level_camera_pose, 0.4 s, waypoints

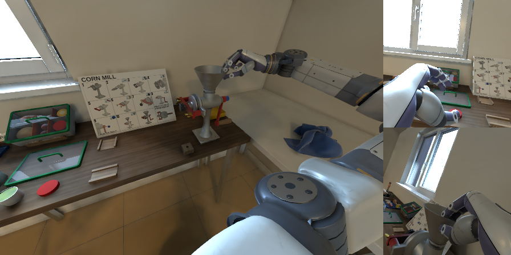R 123 134 491, -79 62 -6, -60 -74 31, 0, tips 16 40 123, 24 53 125, 6 51 126, -10 43 56, -22 42 51. L -453 284 41, 22 47 86, 67 57 -48, 48, tips 15 -15 124, 24 -78 125, 6 -79 126, -10 -40 66, -21 -39 59. Head -40 38. Camera 444, 0 61 79, 100 0 0
R531533373421562494440426531000t500500500i500500500m500500500r500500500l500500500 L387571260522547586567557452048t500500500i500500500m500500500r500500500l500500500 E500500

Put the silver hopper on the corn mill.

R531536373421562494440426531000t504538478i494480489m497478486r500499500l501499501 Lt501500500l501500499
